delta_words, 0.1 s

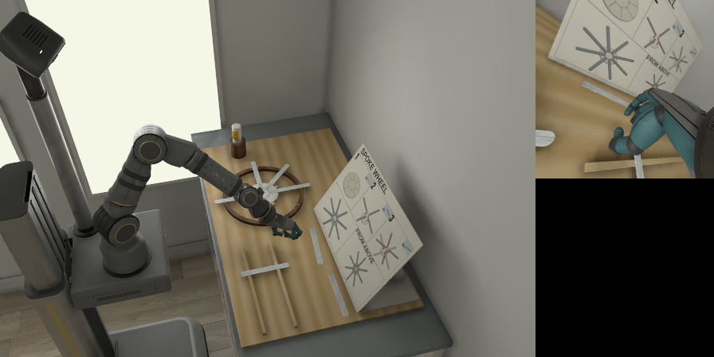R 39 1262 1063, 8 100 5, 96 -6 -29, 15, tips 14 20 91, 14 58 92, 5 36 62. Base. Camera 1330, -1 69 73, 100 2 0

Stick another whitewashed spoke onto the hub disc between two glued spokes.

R right 29 down 4 near 1 tipnear 1 ccw 7 tipleft 1 open 1t500499500i500500500m500500500 B500500500
